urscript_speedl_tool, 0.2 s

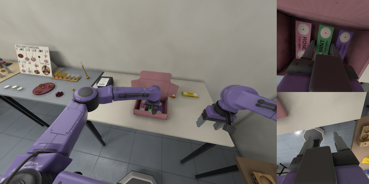R 346 450 227, 0 100 0, 98 0 -20, 70. L 97 579 437, 4 97 25, 98 1 -19, 53. Base. Head 11 44. Camera 602, 0 69 72, 100 0 0

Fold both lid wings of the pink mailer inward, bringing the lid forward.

speedl(in_tool([0.011, -0.005, -0.003, 0.00, 0.00, -0.09]), a=5) # right
rq_move(64) # right
speedl(in_tool([0.009, 0.001, -0.033, 0.00, 0.00, 0.00]), a=5) # left
rq_move(111) # left
set_base([0.000, 0.000, 0.00])
set_head([0.00, 0.00])
